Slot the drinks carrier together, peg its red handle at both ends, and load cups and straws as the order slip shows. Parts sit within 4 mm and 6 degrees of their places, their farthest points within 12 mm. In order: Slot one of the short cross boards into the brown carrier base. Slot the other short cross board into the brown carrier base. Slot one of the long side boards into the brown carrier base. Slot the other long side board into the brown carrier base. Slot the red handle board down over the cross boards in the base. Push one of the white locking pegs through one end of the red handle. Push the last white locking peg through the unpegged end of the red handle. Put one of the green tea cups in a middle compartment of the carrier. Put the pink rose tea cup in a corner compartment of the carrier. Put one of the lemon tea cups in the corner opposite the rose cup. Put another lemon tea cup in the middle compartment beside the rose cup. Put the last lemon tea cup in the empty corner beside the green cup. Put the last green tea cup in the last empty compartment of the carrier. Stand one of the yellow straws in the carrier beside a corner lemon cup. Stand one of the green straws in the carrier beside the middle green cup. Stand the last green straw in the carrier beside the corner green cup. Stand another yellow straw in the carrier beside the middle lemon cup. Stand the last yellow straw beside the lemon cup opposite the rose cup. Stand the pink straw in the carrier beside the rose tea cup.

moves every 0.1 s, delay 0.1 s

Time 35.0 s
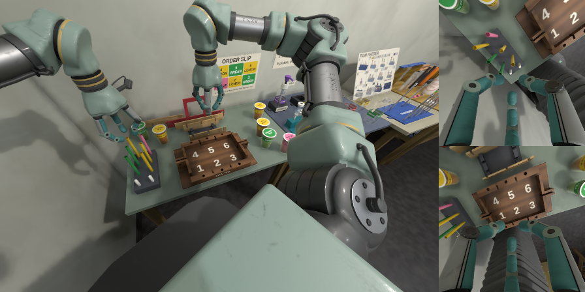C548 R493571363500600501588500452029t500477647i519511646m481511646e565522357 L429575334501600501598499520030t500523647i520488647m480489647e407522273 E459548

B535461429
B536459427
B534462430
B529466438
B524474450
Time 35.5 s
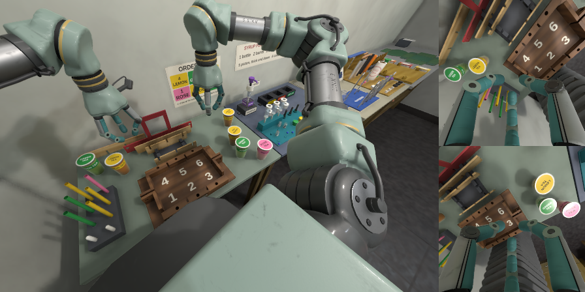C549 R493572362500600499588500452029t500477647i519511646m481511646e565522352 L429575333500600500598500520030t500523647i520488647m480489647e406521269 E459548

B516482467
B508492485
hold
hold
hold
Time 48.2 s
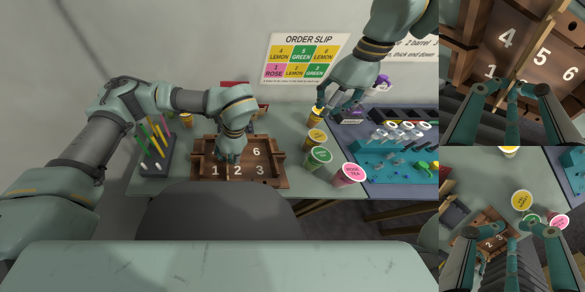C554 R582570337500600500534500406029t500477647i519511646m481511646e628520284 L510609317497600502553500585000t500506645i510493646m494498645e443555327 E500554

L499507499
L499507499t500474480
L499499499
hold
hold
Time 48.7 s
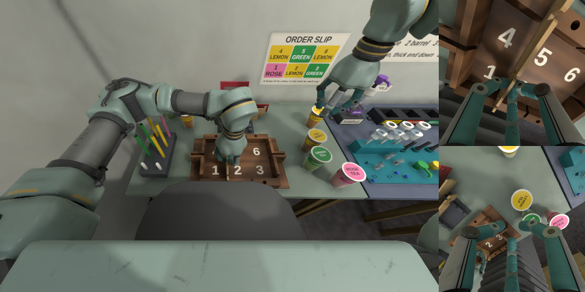C554 R582570337500600500534500406029t500477647i519511646m481511646e628520284 L510610317497600502553500585000t500506645i509493646m495498645e443556327 E500554

hold
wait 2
L499499499
L499496499
L499492499
L499487499
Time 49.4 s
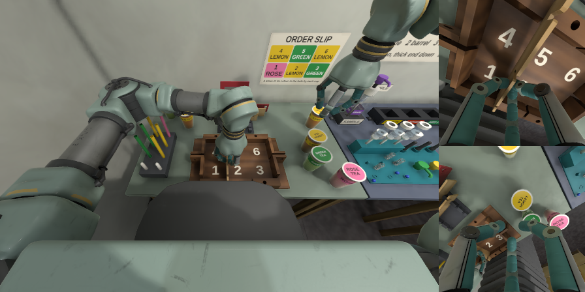C554 R582570337500600500534500406029t500477647i519511646m481511646e628520284 L510609317496600502553500585000t500506645i509493646m494498645e443555327 E500554

L499484499
L499483499
L499484499
L499487499498500498500
L498492500496500496500
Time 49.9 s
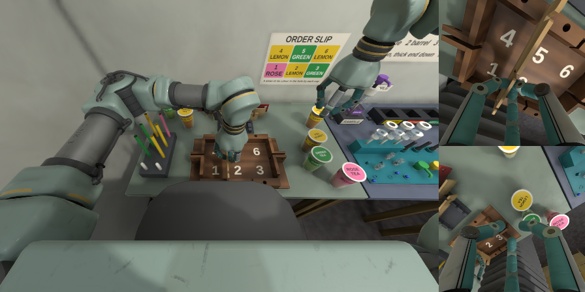C554 R582570337500600500534500406029t500477647i519511646m481511646e628520284 L510603317497600502553500585000t500506645i509493646m494498645e443551327 E500554

L497498500494500494500
L496502501492500492500
L496503500492500493500
L497502500494500494500
L498501500
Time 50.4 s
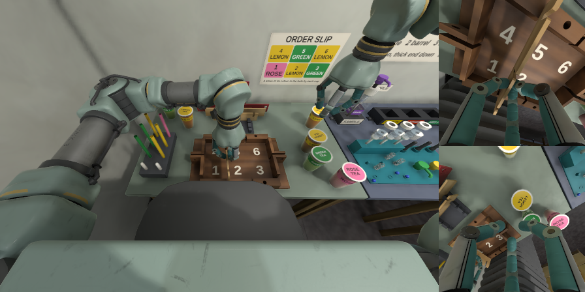C554 R582570337500600500534500406029t500477647i519511646m481511646e628520284 L509603317505600493553504585000t500506645i509493646m494498645e437555326 E500554

L499500499499500498500
hold
hold
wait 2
L499500499501502500500
L499500499503503500500
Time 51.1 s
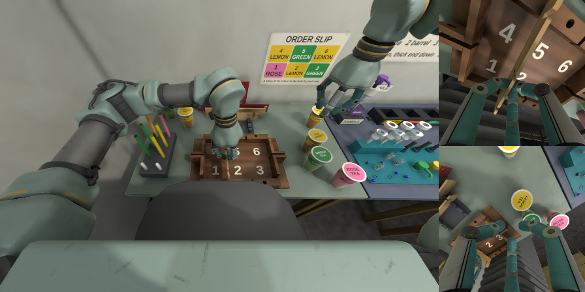C554 R582570337500600500534500406029t500477647i519511646m481511646e628520284 L509604317508599490553504585000t500506645i509493646m494498645e436557326 E500554

L500501498504504500500
L500501498504504499500
L500502498503503499500
L499503498
L497503499501501500500
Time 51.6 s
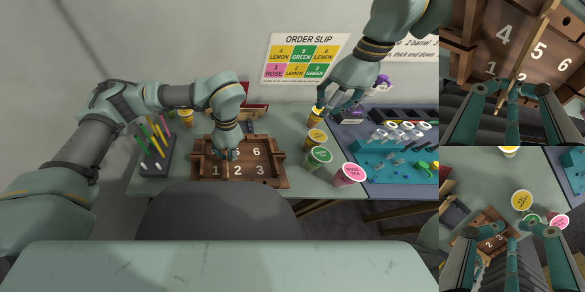C554 R582570337500600500534500406029t500477647i519511646m481511646e628520284 L509604317508600494557500582000t500506645i509493646m494498645e436557326 E500554

L496502499500500501500
L496500499500500502500
L497500499500500503500
L500501499500500505500
L502502499500500506500
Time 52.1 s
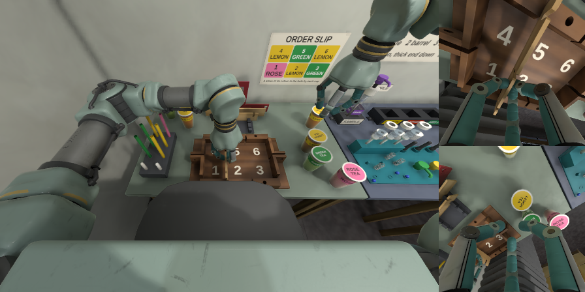C554 R582570337500600500534500406029t500477647i519511646m481511646e628520284 L508606317506600495558501581000t500506645i509493646m494498645e436556326 E500554

L504503499500500507500
L504503499500500506500
L503504499
L501505499
L500506499
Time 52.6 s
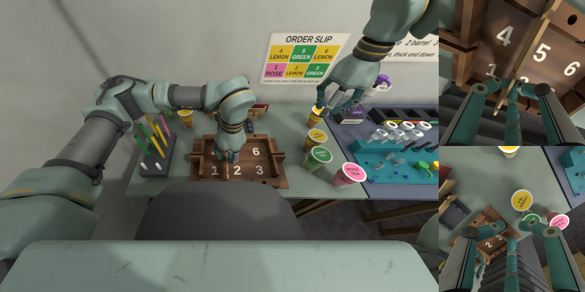C554 R582570337500600500534500406029t500477647i519511646m481511646e628520284 L509607317498600494558506582000t500506645i509493646m494498645e441554327 E500554

L499507499
L499506499
L499506499
L499506499
L499506499
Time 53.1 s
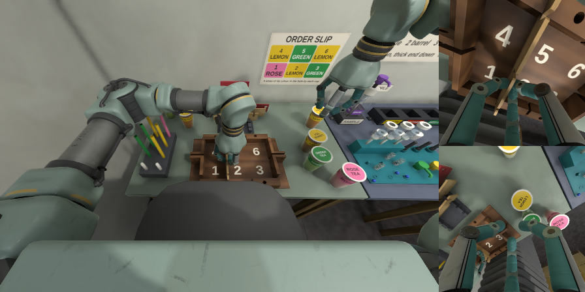C554 R582570337500600500534500406029t500477647i519511646m481511646e628520284 L510611317497600494558506582000t500506645i509493646m494498645e441557326 E500554

L499505499
hold
hold
R495501502500501500500t500503500i499499501m501499501 Lt500477484i470520474m529515475
R490504506500502500500t500504499i496498499m504498499 Lt500490494i486509491m513507491
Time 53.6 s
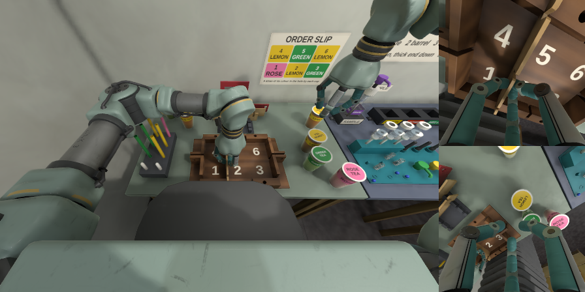C554 R582570337500600500534500406029t500478647i519511646m481511646e628520284 L510612317498600495558506582000t500506645i509493646m494498645e441558327 E500554

R480510513500503500500t500514494i484491492m516491492 Lt500501500i500500501m499500500
R471515520500505500500t500503499i496498498m504498498 Lt500502500i501499500m499499500
R462521526500507500500t500510495i487493493m513493493 Lt500503500i502499500m498498500
R456524531500508500500t500494503i506504504m494504504 Lt500503499i503499499m497498500
R453526533501509500500t500502499i497498499m503498499 L499499499t500508500i507497499m492494500
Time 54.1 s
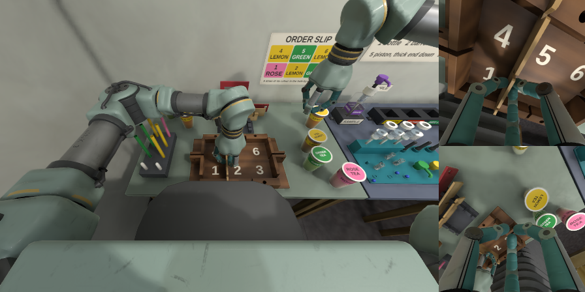C554 R572576344500600499528499404005t500488643i508505642m492505642e622521292 L510612317497600495558506582006t500510646i512491647m492497645e441558326 E500554

R452526533501509499500t500493504i508505505m492505505 L499497499t500509501i508497500m490493501
R452526533501509500500 L499492499i505499500m493494501
R452526533501509500500 L499484499t500506501m495496502
R452527533501509500500 L499473499t500505500i502500500m497497501
R452527533501509500500 L496463501t500504500e499477501
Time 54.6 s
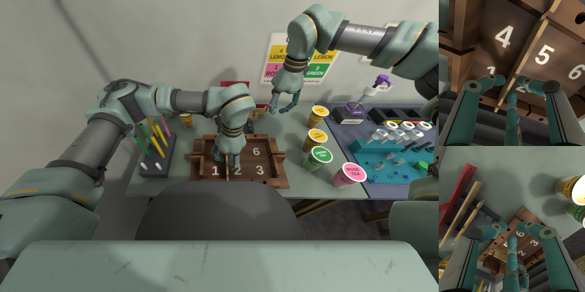C554 R551589360500600499514499401020t500482647i515509646m485509646e602529312 L510609317497600495557506582026t500521646i519489646m482490646e442555326 E500554

R452526533501509500500 L485456508501500500500m498499500e487472501
R453525533501508500500 L472455516
R456525530501508500500 L458462525
R460521527501507500500 L450467530501500499500
R470515520501506500500 L446472533
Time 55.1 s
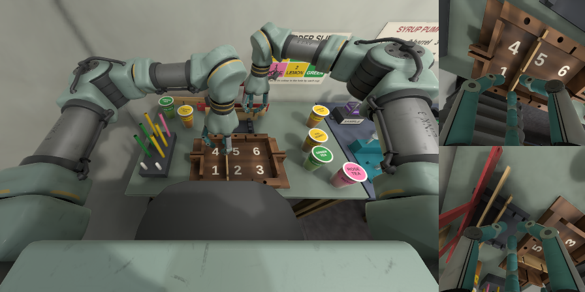C554 R534599373500600500503500400021t500481647i516509646m484509646e584535321 L500593323498600496558505582030t500523646i520488646m480489647e435545326 E500554

R479510513 L445475533
R490505506 L445475533501500500500
L445476533502500500500
L446475533502500499500
L446476533
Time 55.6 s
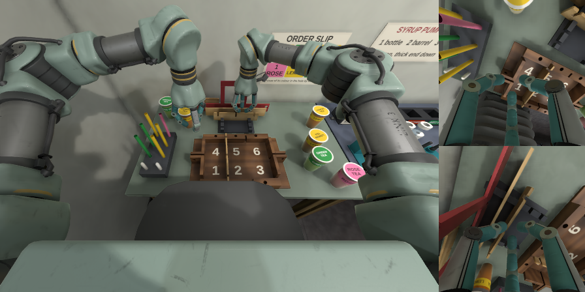C554 R527603378500600500499500400021t500481647i516509646m484509646e574538324 L478583337499600497558503582030t500523646i520488646m480489647e414535320 E500554

L446475533
L446476533501500500500
L449476531502500500500
L454479528
L465483521
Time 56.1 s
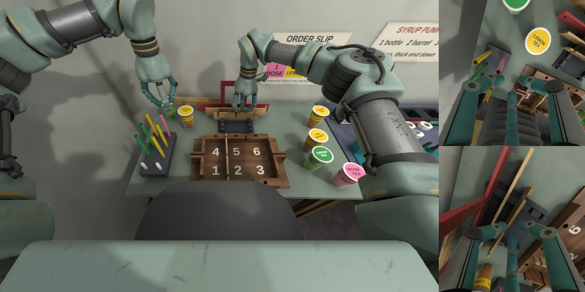C554 R527603378500600500499500400021t500481647i516509646m484509646e574538324 L454572352500600499558501582030t500523646i520488646m480489647e399525310 E500554

L476488514501500500500
L488493507
hold
hold
hold
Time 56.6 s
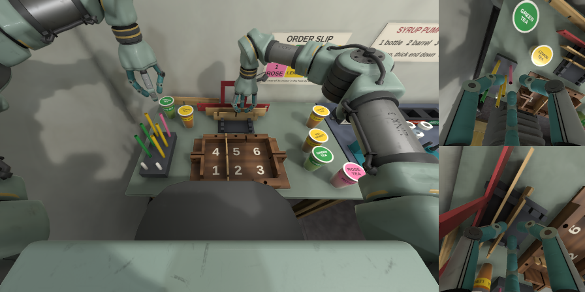C554 R527603378500600500499500400021t500481647i516509646m484509646e574538324 L447569357500600499558500582030t500523646i520488646m480489647e397523308 E500554

hold
hold
L502499498
R502498499 L503499499
hold
R502499499500501500500 L502499499
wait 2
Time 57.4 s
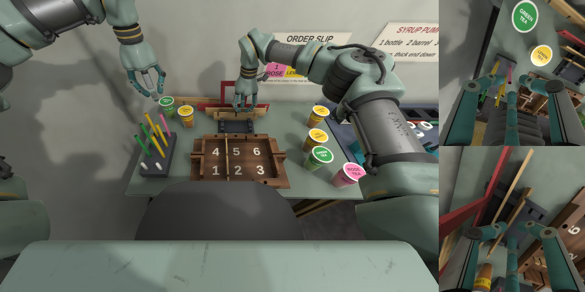C554 R527602378500600500499500400021t500481647i516509646m484509646e574538324 L448570357500600500558500582030t500523646i520488646m480489647e398523308 E500554

hold
R500502499
R500507499500499500500
R500514499
R500519499t500505500i497498500m503498500
R500518498i496497500m504497500
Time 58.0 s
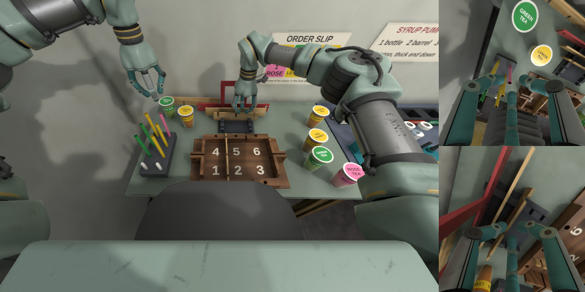C554 R527605378500600500499500400021t500481647i516509646m484509646e574540325 L448570357500600500558500582030t500523646i520488646m480489647e398523308 E500554

R501513499t500506500
R501507498t500506500i496497500m504497500
Rt500505500i496498500m504498500
Rt500500499i496497500m501500500
Ri495497500m499500500
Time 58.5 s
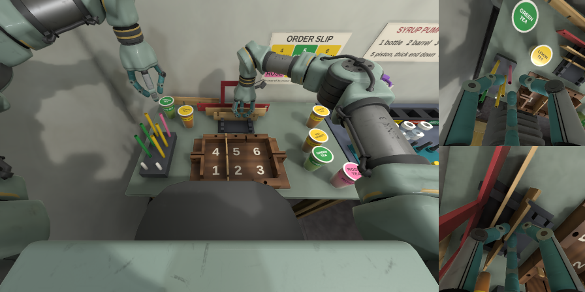C554 R527610378500600500499500400009t500488648i511507647m489507647e574543325 L448570357500600500558500582030t500523646i520488646m480489647e398523308 E500554

Ri495496499
Ri494496499
Rt500507497i492494495m508495496
Rt500518490i479487483m523487485
Rt500528482i469481469m533481472
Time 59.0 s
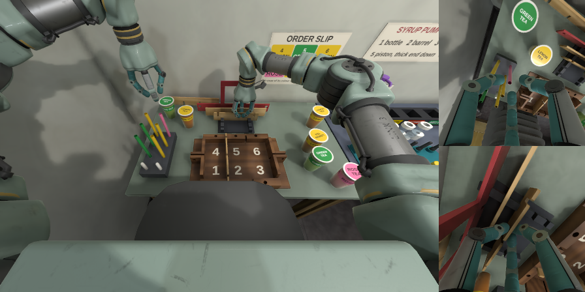C554 R527611378500600500499500400004t500487646i505505647m491505646e574543325 L448570357500600500558500582030t500523646i520488646m480489647e398523308 E500554

R501497499t500530479i468480466m532481469
R501492499t500529480i469480468
R501485499i469480467
R500476499
R500469498
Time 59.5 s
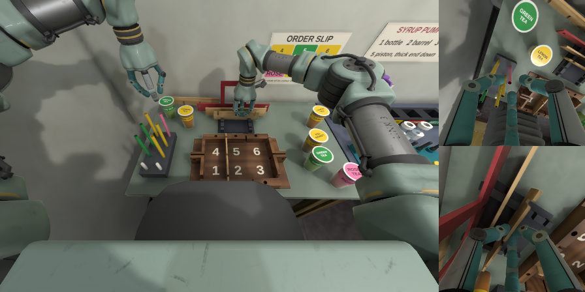C554 R527608378500600500499500400000t500489645i504504645m494504644e574541325 L448570357500600499558500582030t500523646i520488646m480489647e398523308 E500554

R500463495500497500500
R501463490500493500500
R502472484499487500500
R502483479499482499500
R502492476499478499500
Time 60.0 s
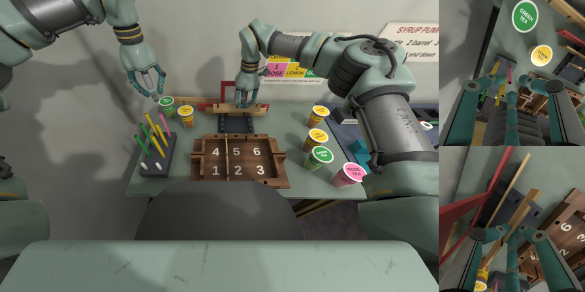C554 R527595375501600500508500400000t500489645i504504645m494504644e577533323 L448570357500600500558500582030t500523646i520488646m480489647e398523308 E500554

R502495475499477499500
R502496474498477499500
R502497474498477499500
R502497473498476499500
R502497474499476499500
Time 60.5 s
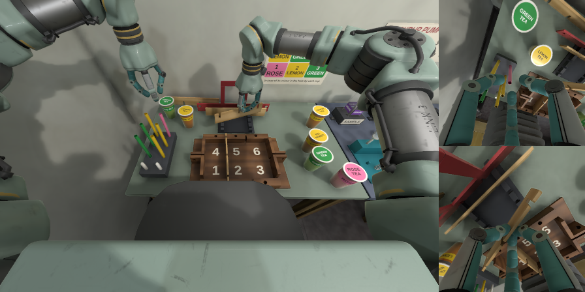C554 R528594366502600499537498407000t500489645i504504645m494504644e581530321 L448570357500600499558500582030t500523646i520488646m480489647e398523308 E500554

R502496473499476499500
R501496474499477499500
R502496474498477499500
R502496474498477499500
R502497473498476499500
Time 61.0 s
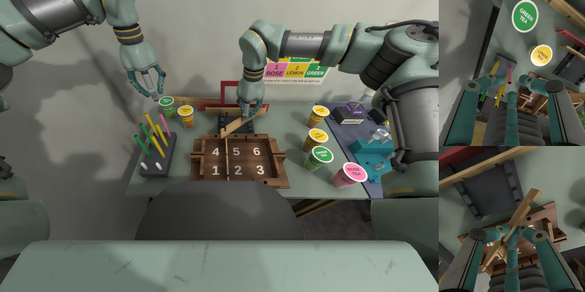C554 R529593355505600499566496425000t500489645i504504645m494504644e586527319 L448570357500600499558500582030t500523646i520488646m480489647e398523308 E500554

R502497473498477499500
R502497473499477499500
R501496474499477499500
R501496474499476499500
R501496474498476498500
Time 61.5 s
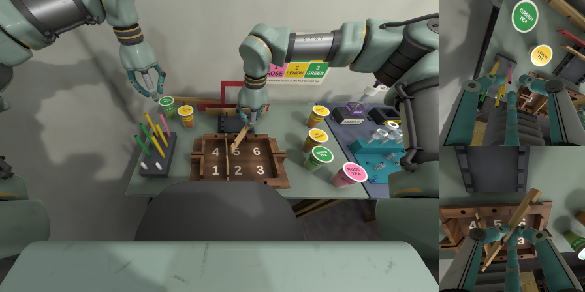C554 R529592344507600499589493455000t500489645i504504645m494504644e590523317 L448570357500600499558500582030t500523646i520488646m480489647e398523308 E500554

R502497474498476498500
R502497474499477499500
R502498475499478499500
R502502476499480499500
R501513481499484499500
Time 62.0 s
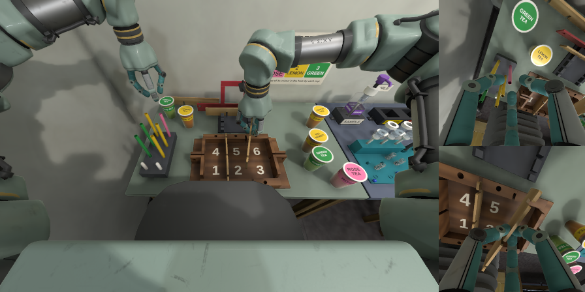C554 R530591334509600500598491484000t500489645i504504645m494504644e591521316 L448570357500600499558500582030t500523646i520488646m480489647e398523309 E500554

R501525486499488500500
R500528492
R501524496
R501513498
hold
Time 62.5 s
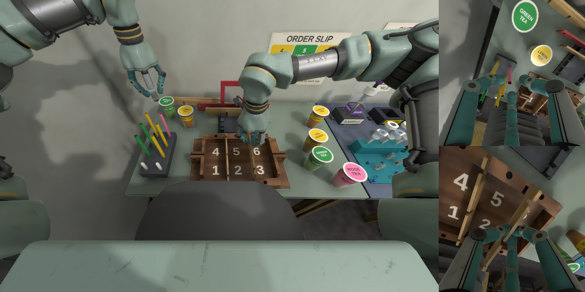C554 R530600329510599500599490501000t500489645i504504645m494504644e592526317 L448570357500600499558500582030t500523646i520488646m480489647e398523308 E500554

R500500499
hold
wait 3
R500499499
R500501499500499500500
R500503499500498499500
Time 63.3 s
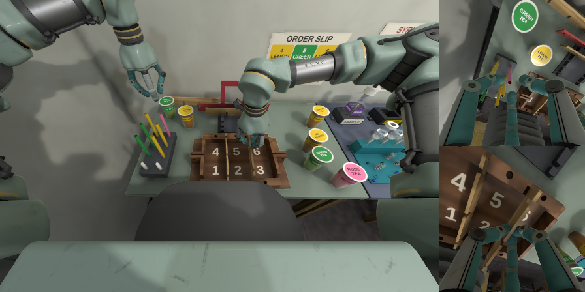C554 R530601329510600500599490501000t500489645i504504645m494504644e592527317 L448570357500600500558500582030t500523646i520488646m480489647e398523309 E500554

R500504499
R500504499
R500504499500499500500
R499504499
R498502499500500501500
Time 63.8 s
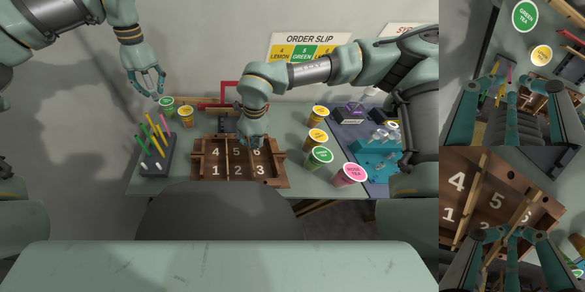C554 R530603329511599500599489503000t500489645i504504645m494504644e591528318 L448570357500600500558500582030t500523646i520488646m480489647e398523309 E500554

R498501499500500502500
R498500499500500503500m530482471
R500501499500500504500
R502501499500500505500
R505502499500500507500
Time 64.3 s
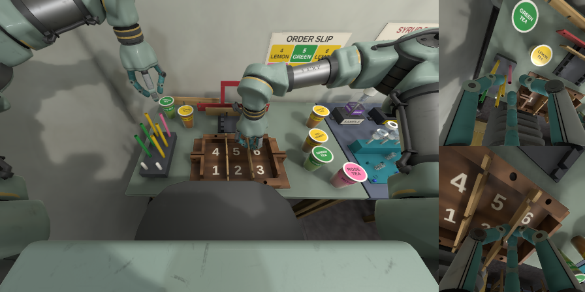C554 R529604329508600500600492503000t500489645i504505645m494505644e593529317 L448570357500600500558500582030t500523646i520488646m480489647e398523309 E500554

R505503499500500507500
R505505499
R503506499500500503500
R501506499
R500506499
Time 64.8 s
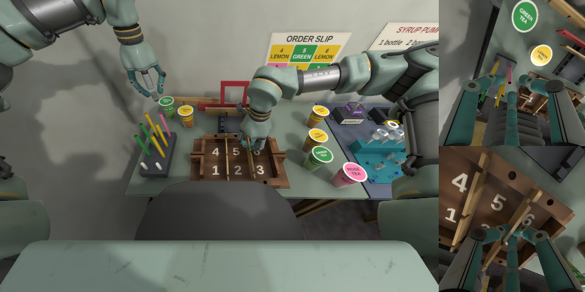C554 R530606329500600500600500503000t500489645i504504645m494505644e598533315 L448570357500600500558500582030t500523646i520488646m480489647e398523309 E500554

R500506498
R501506499
R501506499
R501506499
R500505499
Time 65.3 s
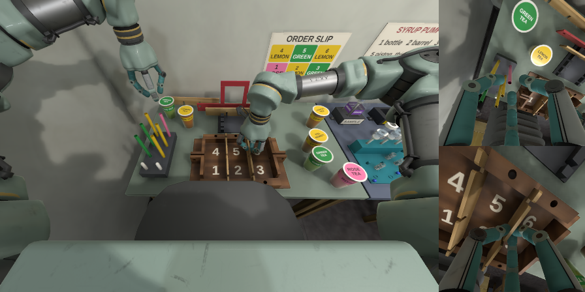C554 R531609329500600500600500503000t500489645i504504645m494504644e598535316 L448570357500600500558500582030t500523646i520488646m480489647e398523309 E500554

R500503499
R500501499
hold
hold
Rt500518490i479486483m520488485 L504500500500498500500m501500500
Rt500503499i496497498m504498498 L509501502501495499500t500493497i491505496m509505496
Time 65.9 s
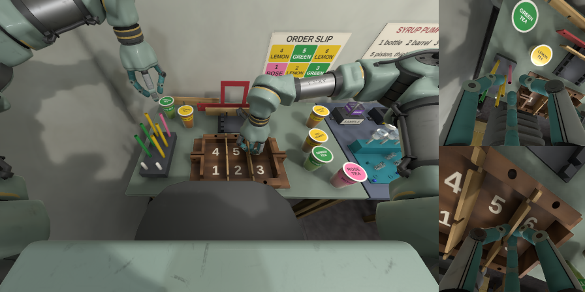C554 R530611329500600500600500503000t500489645i504505645m494505644e598536316 L448570357500600500558500582030t500523646i520488646m480489647e398523309 E500554

Rt500499500i501500500m499500500 L517503506501490499500t500497500i498501500m502501500e512510511
Rt500498500i502501500m498501500 L525505509502484498500t500493497i491505496m509505496
Rt500497499i503501499m497501499 L532507512502480498500t500486494i483510490m517510490
Rt500494500i507504500m495503500 L536508514503477497500t500499500i498501500m502502500
Rt500492500i511505500m493503501 L538508515503476497500t500495498i493504497m507504497
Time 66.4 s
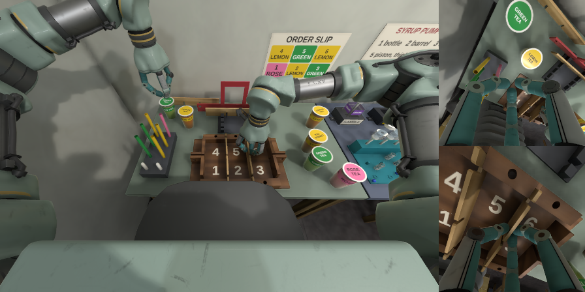C554 R530611329500600500600500503009t500485646i507507645m490507644e598536316 L458573361503600502538497592001t500511642i507497640m494497640e405528314 E500554

R500497499t500494501i510504501m493503502 L538508514503475497500t500509505i510493506m489493506
R500491499t500499501 L538509514503476497500
R500484499t500498501i505502501m494503501 L538509514503476497500
R501472499t500498500 L538509514504476497500t500503501
R505461499i503501500 L538509514503475497500
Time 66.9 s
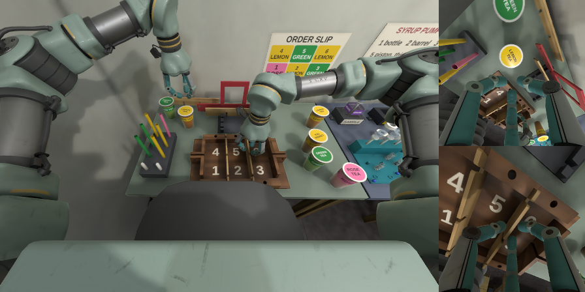C554 R530609329500600500600500503026t500479647i518511646m483510646e598535316 L472576367505600507507493599022t500519647i516490646m484491646e414532319 E500554

R518453502 L538508514503475497500
R533451503 L538508514503475497500
R548456506 L538509514504476497500
R557461507 L539509514504476497500
R561466507 L538509514503476497500
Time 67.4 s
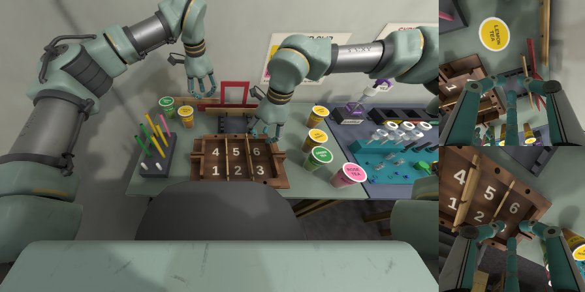C554 R544589331500600500600500503030t500477646i520512646m480512647e609522305 L490581374505599514468489594024t500520646i517490646m483490646e431537325 E500554

R562467508 L538509515503475496500
R562467507 L537508515503475496500e545514505
R561467508 L537509514503475497500e548512503
R557469507 L537509514503476497500e548507500
R552472507 L537510514504476497500e549503498
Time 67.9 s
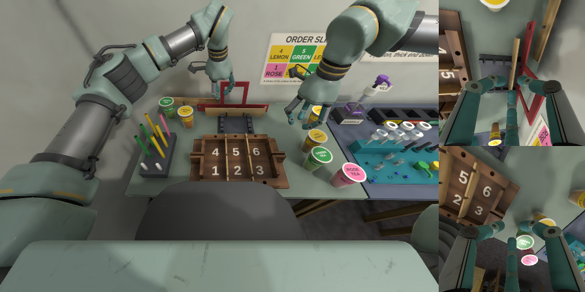C554 R568577334499600500600501503030t500477646i520512646m480512647e622519291 L504585380504598519439488578024t500520646i517490646m483490646e445541327 E500554

R540478505 L537514514504476497500e550500495
R527484503 L535519513503477497500
R513490501 L528531511503481497500
L520542508502486498500e534522494
L511541504502492499500
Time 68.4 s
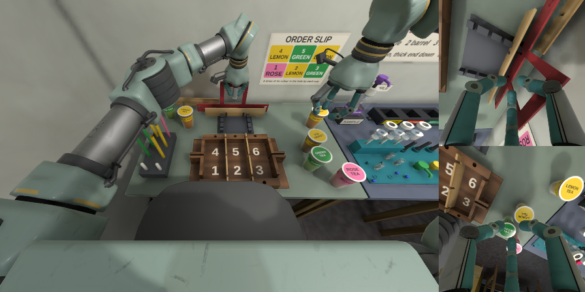C554 R582570336500600500600500503030t500477646i520512646m480512647e627516283 L519596387501597524416488552024t500520646i517490646m483490646e467545325 E500554

L504530501
R499498499 L501515499
L499506498
hold
hold
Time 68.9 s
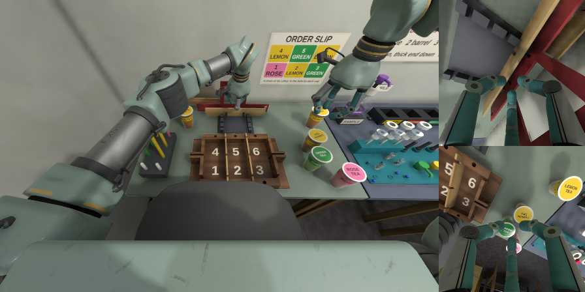C554 R582570336500600500600500503030t500477646i520512646m480512647e627516282 L521604388500597525414488550024t500520646i517490646m483490646e469549324 E500554

hold
hold
R498499499 L497498498
R497499499 L496498498
hold
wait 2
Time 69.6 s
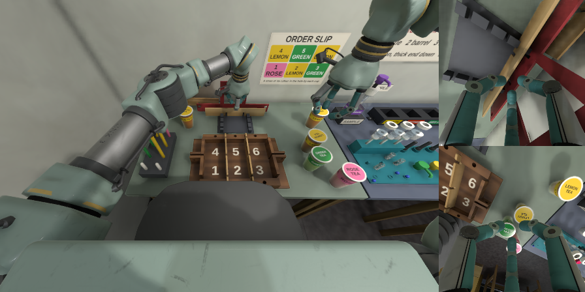C554 R581570336500600500600500503030t500477646i520512646m480512647e627516283 L520604388500597525414488550024t500520646i517490646m483490646e469549324 E500554

hold
L499502498
L499506498
L499512498
L499516498t500496500i498502500m503502500
L499515498t500495500i497502500m504502500
L499512498t500495500
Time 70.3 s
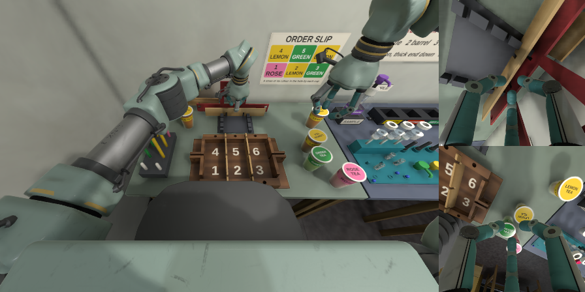C554 R581570336500600500600500503030t500477646i520512646m480512647e627516283 L521608388500597525414487550023t500519647i517490646m483490646e469551324 E500554

Lt500495500i497502500m504502500
Lt500495500i497502500m504502500
Lt500495500i497502500m504502500
Lt500495500i496502500m504502500
L498499498t500495500i501500500m504502500
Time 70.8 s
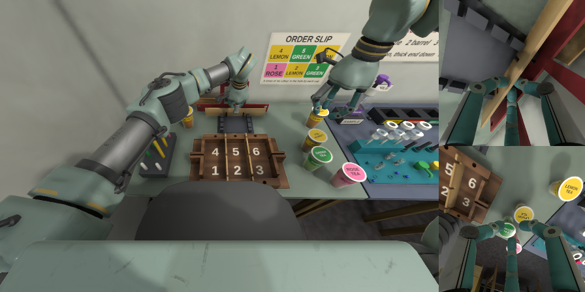C554 R581570336500600500600500503030t500477646i520512646m480512647e627516283 L521611388500597525414487550010t500511647i513493646m489493647e469553324 E500554

Lt500494500m504503500
Lm505503500
Lt500496499m505503500
Lt500493496i492505496m508505495
L499498498t500482488i477513486m521513483
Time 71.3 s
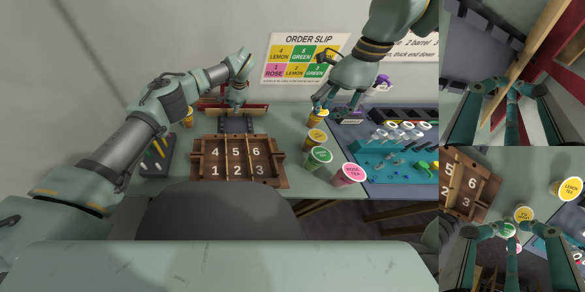C554 R581570336500600500600500503030t500477646i520512646m480512647e627516283 L520611388500597525414488550005t500507648i514492647m493496648e469554324 E500554

L499492498t500473480i468519474m530518470
L499485498
L499474499i470518475m529518472
L499467497500500499500t500475482
L498459487498500499500m529518473
